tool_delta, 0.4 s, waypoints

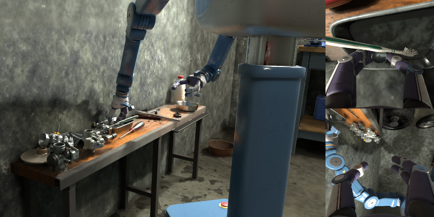R 93 246 1414, -64 27 -72, 76 12 -64, 53, tips 0 -36 146, 12 35 146, -12 34 146. L -205 435 1507, -21 95 25, -62 7 -78, 29, tips 0 24 145, 12 -21 146, -12 -23 147. Camera 460, 1 23 97, 100 -5 0

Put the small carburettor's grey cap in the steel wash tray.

R500500500500500500501t500500500i500500500m500501500 L500500500500500500507t500503500i500497500m500497500
